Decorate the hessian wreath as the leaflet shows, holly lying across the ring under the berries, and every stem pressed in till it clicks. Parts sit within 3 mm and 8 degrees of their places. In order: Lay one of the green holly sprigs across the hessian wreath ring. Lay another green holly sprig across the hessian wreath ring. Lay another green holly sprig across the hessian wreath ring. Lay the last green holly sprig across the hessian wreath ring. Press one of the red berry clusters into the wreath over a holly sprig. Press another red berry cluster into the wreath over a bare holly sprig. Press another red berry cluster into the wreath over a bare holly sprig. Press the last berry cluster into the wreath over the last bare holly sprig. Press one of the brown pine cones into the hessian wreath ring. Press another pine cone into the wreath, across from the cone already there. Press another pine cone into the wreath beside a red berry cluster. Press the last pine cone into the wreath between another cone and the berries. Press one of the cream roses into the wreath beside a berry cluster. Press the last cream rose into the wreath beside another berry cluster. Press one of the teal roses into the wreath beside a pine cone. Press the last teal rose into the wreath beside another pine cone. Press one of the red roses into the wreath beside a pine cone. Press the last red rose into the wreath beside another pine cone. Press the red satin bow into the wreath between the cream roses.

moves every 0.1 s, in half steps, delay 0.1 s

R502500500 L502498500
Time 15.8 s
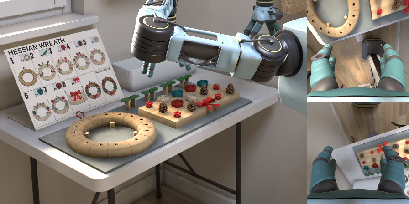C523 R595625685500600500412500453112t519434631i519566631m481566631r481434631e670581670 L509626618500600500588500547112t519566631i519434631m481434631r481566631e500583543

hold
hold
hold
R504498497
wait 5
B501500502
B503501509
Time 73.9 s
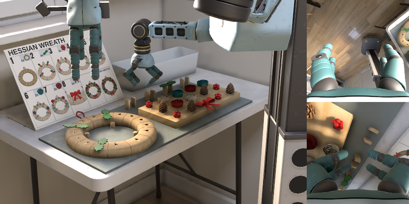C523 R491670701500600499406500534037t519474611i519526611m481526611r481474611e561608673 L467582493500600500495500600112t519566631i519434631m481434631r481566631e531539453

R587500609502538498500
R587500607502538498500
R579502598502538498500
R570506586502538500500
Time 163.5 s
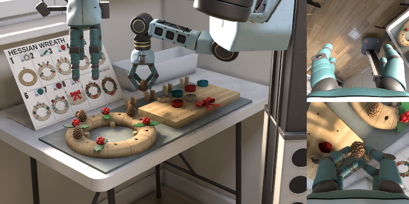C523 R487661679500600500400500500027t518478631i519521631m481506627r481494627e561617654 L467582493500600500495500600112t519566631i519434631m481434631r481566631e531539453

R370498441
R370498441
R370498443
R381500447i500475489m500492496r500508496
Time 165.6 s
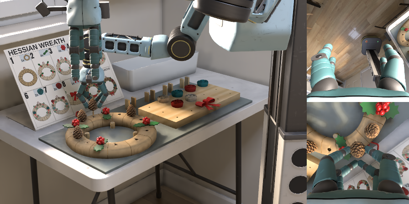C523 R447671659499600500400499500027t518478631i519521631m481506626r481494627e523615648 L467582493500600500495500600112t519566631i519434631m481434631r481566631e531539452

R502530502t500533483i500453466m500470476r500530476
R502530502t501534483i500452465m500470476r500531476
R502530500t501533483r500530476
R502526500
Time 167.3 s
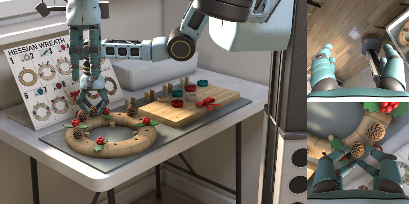C523 R447676659498600500400498500032t519475630i519524631m481508627r481492627e523615647 L467582493500600500495500600112t519566631i519434631m481434631r481566631e531539452

R511446506500494500500m500509502r500490502
R525432513500492500500t500497501i500504500m500517504r500483504
R555434532500492498500t500495501i500506500m500518504r500482504e542512518
R585446548500490498500m500514503r500486503
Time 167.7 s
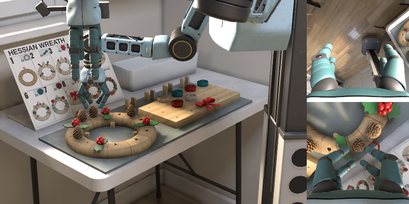C523 R449667660498600500400498497037t519473631i519526631m481519629r481481629e527615649 L467582493500600500495500600112t519566631i519434631m481434631r481566631e531539452

R611468563500490498500m500508501
R624484569500490498500m500505500r500495500
R629496572502490498500m500503500
R631500573501492496500
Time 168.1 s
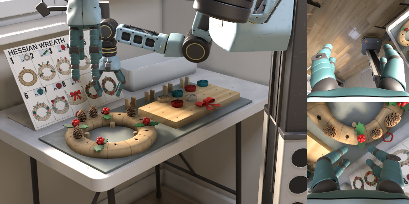C523 R465662669498600500400498491045t519469631i519531631m481530631r481470631e543618654 L467582493500600500495500600112t519566631i519434631m481434631r481566631e531539452

R631500571501490496500r500499500
R631500573501490496500
R631500573500490498500
R627504572500492498500e598478503
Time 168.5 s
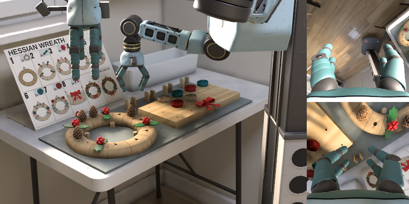C523 R485662680499600500401499486045t519469631i519531631m481531631r481469631e561616658 L467582493500600500495500600112t519566631i519434631m481434631r481566631e531539453

R615512564500492498500
R599522555502492498500
R573526540502492498500
R553526528502494498500
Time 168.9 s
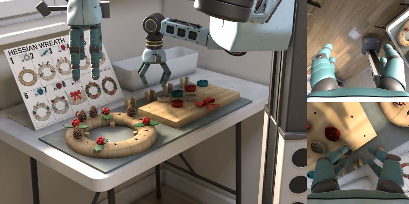C523 R502663690499600499402499482045t519469631i519531631m481531631r481469631e571613657 L467581493500600500495500600112t519566631i519434631m481434631r481566631e531539453

R530518516
hold
hold
hold
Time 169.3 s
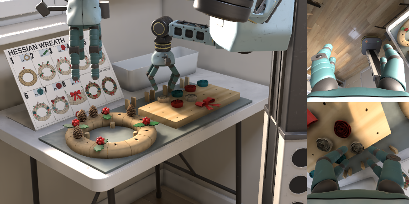C523 R508667693500600500402500479045t519469631i519531631m481531631r481469631e575611657 L467582493500600500495500600112t519566631i519434631m481434631r481566631e531539453

hold
R504512499
R504526501
R504540501
R504546501
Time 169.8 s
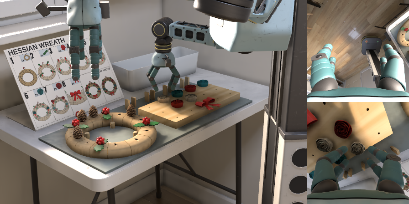C523 R508668693500600500402500479045t519469631i519531631m481531631r481469631e576611657 L467582493500600500495500600112t519566631i519434631m481434631r481566631e531539453

R504546501
R502542502
R502532500
R502524500t500506500i500494500m500494500r500506500
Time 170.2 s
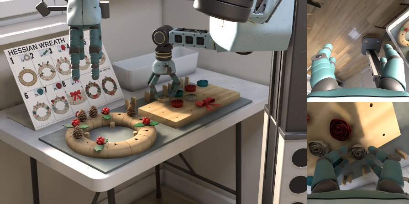C523 R509676694500600500402500479045t519469631i519531631m481531631r481469631e575612656 L467582493500600500495500600112t519566631i519434631m481434631r481566631e531539453

R502514500t500503500i500495500m500496500r500504500
R502508500t500514496i500478494m500479494r500521494
Rt500505500i500495500m500495500r500505500
R502502500t500504501i500500501m500497501r500500501
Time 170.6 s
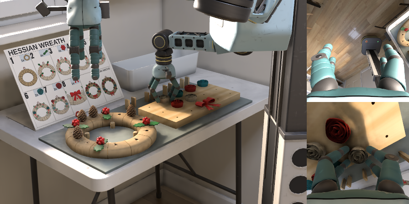C523 R509679694500600500402500479033t519475631i519524630m481524630r481475630e574612656 L467582493500600500495500600112t519566631i519434631m481434631r481566631e531539453

Rt500510498i500484495m500486496r500516496
Rt499522491i500465483m500467484r500535484
Rt499530484i500455471m500457472r500544472
Rt499526487i500460475m500460476r500540476
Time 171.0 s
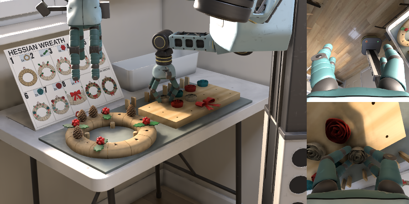C523 R509679693500600500402500479026t519479631i519521630m481521630r481479630e574612656 L467582493500600500495500600112t519566631i519434631m481434631r481566631e531539453

R502498502t499523489i500463478m500463479r500536479
R502496502t499522490i500464480m500464481r500535481
R502488502t499521490i500465480m500465481
R502478500i500464480
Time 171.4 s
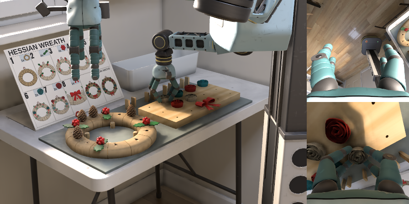C523 R509679694500600500402500479024t520480630i519520630m481521630r481479630e574612656 L467582493500600500495500600112t519566631i519434631m481434631r481566631e531539453

R502458498
R501434496t499522490i500464479m500464480r500535480
R495418476t499523490i500463478m500463479r500537479
R488414443
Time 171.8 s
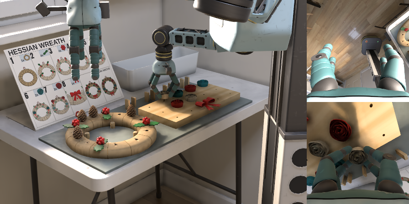C523 R509672693500600500402500479024t520480629i519520630m481521630r481479630e576611657 L467582493500600500495500600112t519566631i519434631m481434631r481566631e531539453

R479432408
R473458379e501514457
R470480361
R469492355498500500500
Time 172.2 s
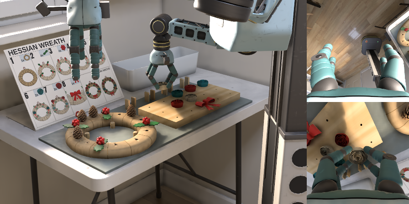C523 R506662682500600501402500479024t520480629i519520630m481521630r481479630e577612654 L467582493500600500495500600112t519566631i519434631m481434631r481566631e531539453

R468496353
R469498355
R468500353
R466500354
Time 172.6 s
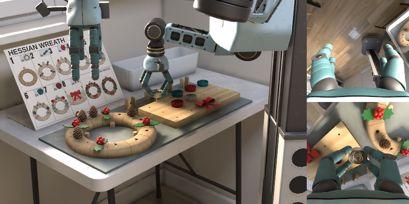C523 R501661658500600501402500479024t520480629i519520630m481521630r481479630e576615645 L467582493500600500495500600112t519566631i519434631m481434631r481566631e531539453

R470500361
R473502377496500503500
R480504400
R485508426
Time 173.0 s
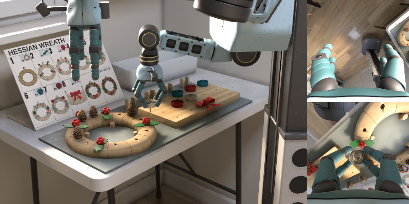C523 R496661636500600501402500479024t520480629i519520630m481521630r481479630e571617638 L467582493500600500495500600112t519566631i519434631m481434631r481566631e531539453

R490506451
hold
hold
hold
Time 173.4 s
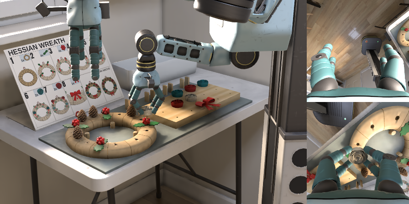C523 R493662626499600500402499479024t520480629i519520630m481521630r481479630e569618634 L467582493500600500495500600112t519566631i519434631m481434631r481566631e531539453

hold
R502500502
Rt498522490i501463478m501463478r501536479
Re501500494
R503500504
Ri501463478m501462478r501537478
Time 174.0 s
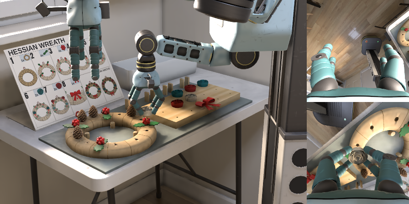C523 R494662625499600499402499479024t519480629i519520630m481521630r481479630e569618633 L467582493500600500495500600112t519566631i519434631m481434631r481566631e531539453

Ri501462478m501462478r501537478
hold
R502500502
hold
R502502502
R502512500
R502524500i501462477m501462477r501537478
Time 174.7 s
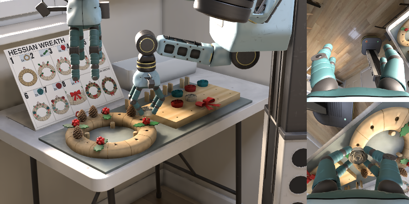C523 R494663626499600499402499479024t519480629i519520630m481521630r481479630e570618633 L467582493500600500495500600112t519566631i519434631m481434631r481566631e531539453

R502534498
R502538498
R502536500i501462477m501462477r501537478
R502534500i501462477m501462477r501538478
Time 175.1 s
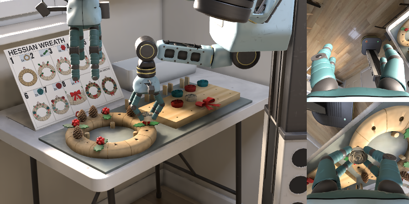C523 R494668625499600500402499479024t519480629i519520630m481521630r481479630e570618633 L467582493500600500495500600112t519566631i519434631m481434631r481566631e531539453

R502530502i501462477m501462477r501538478
R502528502t499524489i501460475m501460475r501539476
R502528502t499525488i501459473m501459473r501540474
R502530502i501459473m501459473r501541474
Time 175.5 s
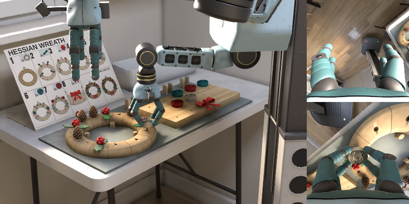C523 R494673625499600500402499479024t519480629i519520630m481521630r481479630e570618633 L467582493500600500495500600112t519566631i519434631m481434631r481566631e531539453

R502530502i501459473m501459473r501541473
R502530502i501459473m501459473r501541473
R502526502i501459473m501459473r501541473
R502524502i501459474m501459474r501541474
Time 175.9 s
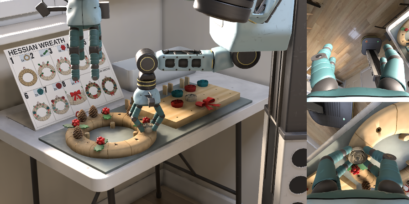C523 R494677625499600500402499479024t520480629i519520630m481520630r481479630e570618634 L467582493500600500495500600112t519566631i519434631m481434631r481566631e531539453

Rt499527487
Ri500459473
Rt499527486m500458473r500541473
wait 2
R502510502i500458472r500542473
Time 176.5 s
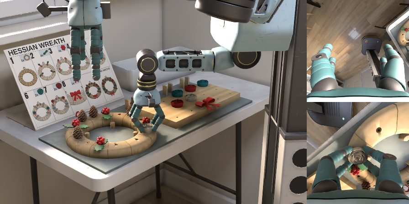C523 R494678625498600500402498479023t520481629i519520630m481520630r481480629e570618634 L468582493500600500495500600112t519566631i519434631m481434631r481566631e531539453

R502500502500500498500t499521491i500466481m500466482r500534482
R502498502t499507498i500487496m500487496r500513496
R502496502t500499500i500501500m500501500r500499500
R502494502t500497500i500503500m500503500r500497500
R502490502t500497500i500504500m500504500r500496500
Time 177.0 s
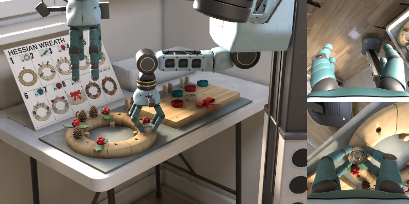C523 R494677625499600500402499479026t521479629i519521630m481521630r481478630e570618634 L467582493500600500495500600112t519566631i519434631m481434631r481566631e531539453

R502484502
R502478502
R503466504500510500500
R506456507500520500500t499498500i500502500m500502500r500499500
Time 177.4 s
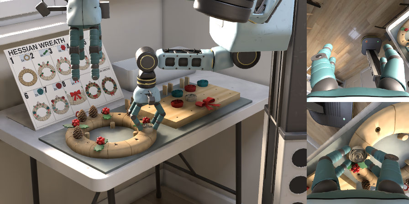C523 R494675625499600500402499479033t521476629i519525630m481525630r481474630e570618634 L467582493500600500495500600112t519566631i519434631m481434631r481566631e531539453

R513450522500534500500t499497501i500503500m500503500r500498500
R524454540500542500500t498494502i500505501m500505501r500496501
R534466556500548500500r500496501
R543480569500552500500t499496501
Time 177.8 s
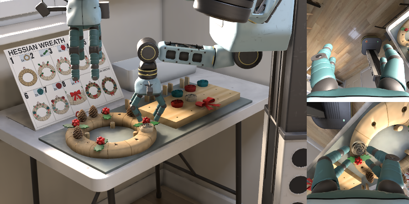C523 R495668627499600500400499494038t520473630i519527630m481528630r481473630e572617631 L467582493500600500495500600112t519566631i519434631m481434631r481566631e531539453

R544490575500552498500i500502500r500498500
R544496575500552498500m500501500
R544500577502552498500r500499500
R546502574502552500500
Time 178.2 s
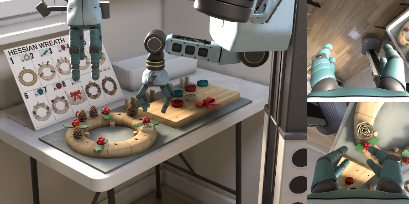C523 R501665639499600499403499522045t519469631i519530631m481530631r481470631e578615629 L467582493500600500495500600112t519566631i519434631m481434631r481566631e531539453

R546502576502552500500e526488497
R546500574500552500500e523488503
R546500576502552500500e517490505
R546500576502552500500e512492500
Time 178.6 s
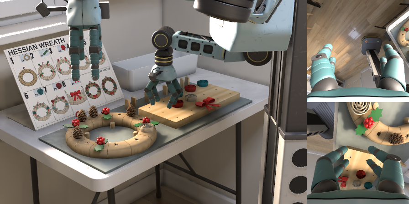C523 R509665652499600500415499553045t519469631i519531631m481531631r481469631e582613627 L467582493500600500495500600112t519566631i519434631m481434631r481566631e531539453

R546500576502552500500e515492511
R544500575500552500500e513494516
R544500575500552500500e509496513
R546500574500552500500
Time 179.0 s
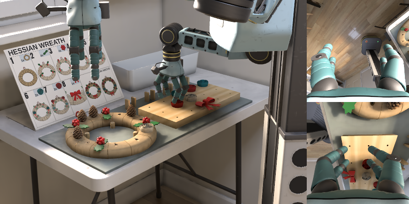C523 R515665662499600500431499572045t519469631i519531631m481531631r481469631e584612628 L467582493500600500495500600112t519566631i519434631m481434631r481566631e531539453

R546500576500552500500
R546500574500552500500
R544500575502552498500
R546500574502552498500
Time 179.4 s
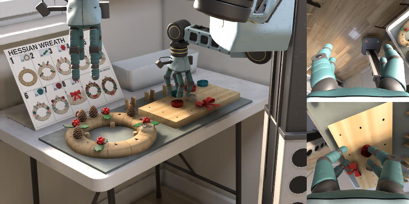C523 R522665674499600500455500589045t519469631i519531631m481531631r481469631e584612629 L467582493500600500495500600112t519566631i519434631m481434631r481566631e531539453

R546502574502552498500
R546504574502552500500
R540506567500552500500
R535506560500552500500
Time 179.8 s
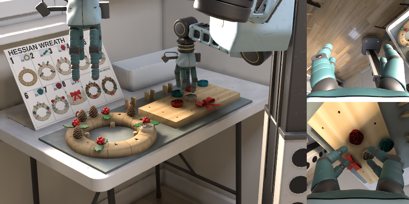C523 R529665686500600500482500598045t519469631i519531631m481531631r481469631e581613631 L467582493500600500495500600112t519566631i519434631m481434631r481566631e531539453

R528506545502546500500
R521506533502536500500
R512504518502522500500
hold
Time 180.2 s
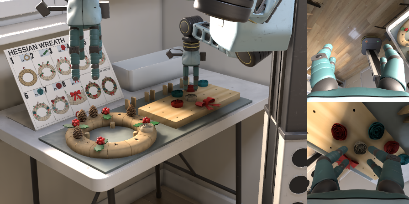C523 R534666695500600500509500600045t519469631i519531631m481531631r481469631e578615632 L467582493500600500495500600112t519566631i519434631m481434631r481566631e531539453

hold
hold
hold
R502514502
R502526502
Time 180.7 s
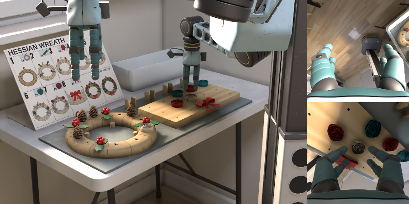C523 R534667696500600500514500599045t519469631i519531631m481531631r481469631e577615632 L467582493500600500495500600112t519566631i519434631m481434631r481566631e531539453

R500542502
R500548500
R500548500
R502542500
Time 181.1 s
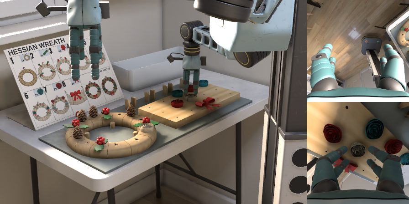C523 R534673696500600500513500599045t519469631i519531631m481531631r481469631e576616632 L467582493500600500495500600112t519566631i519434631m481434631r481566631e531539453

R502532500
R502524500t500506500i500494500m500494500r500506500
Rt500503499i500495499m500495499r500504499
R502508500t500515496i500478494m500478494r500521494
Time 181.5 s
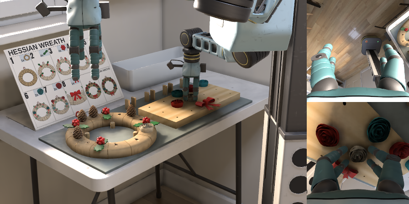C523 R534678696500600500513500599044t519470631i519530631m481530631r481470631e576616632 L467582493500600500495500600112t519566631i519434631m481434631r481566631e531539453

R502504502t500505500i500495500m500495500r500504500
Rt500500501i500501501m500501501r500499501
Rt500510497i500483495m500484495r500517495
Rt500523490i500465483m500465483r500536483
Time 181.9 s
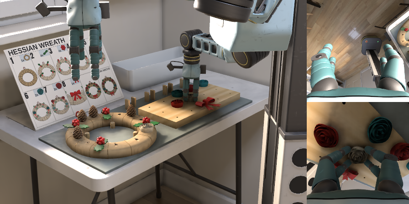C523 R534679696500600500513500599031t519476631i519523630m481523630r481476630e575616632 L467582493500600500495500600112t519566631i519434631m481434631r481566631e531539453

Rt500531484i500455471m500455471r500545471
Rm500458472
Rt499527487i500458473m500459474r500542473
R500496500t499526488i500459474m500460474
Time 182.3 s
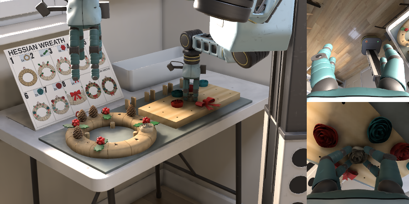C523 R534679696500600500513500599024t520480629i519520630m481519630r481479630e575616632 L467582493500600500495500600112t519566631i519434631m481434631r481566631e531539453

R500490500r500541474
R502478500
R502460498t499525488i500460474m500461475
R500436498
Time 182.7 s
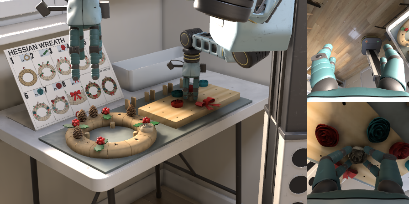C523 R534677696500600500513500599024t520480629i519520630m481519630r481479630e576616632 L467582493500600500495500600112t519566631i519434631m481434631r481566631e531539453

R488420482
R471416457
R452430426e507496476
R435456403e521488482
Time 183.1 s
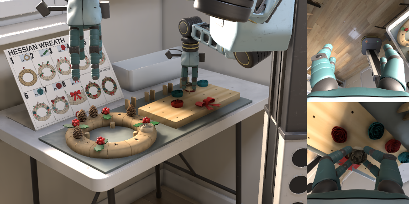C523 R531664690500600501513499599024t520480629i519520630m481519630r481479630e577616629 L467582493500600500495500600112t519566631i519434631m481434631r481566631e531539453

R426478386e534484495
R422494379e526486499
R422498377e515492503
R422500377e498500500
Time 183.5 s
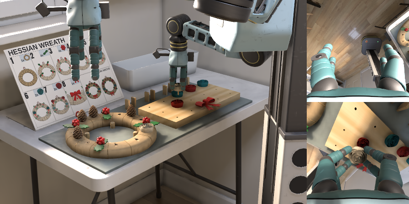C523 R520661674500600502513498599024t520480629i519520630m481519630r481479630e580614628 L467582493500600500495500600112t519566631i519434631m481434631r481566631e531539453

R422500377e482508491
R422502375e467514478
R420500375e456518474
R420500375e453520489
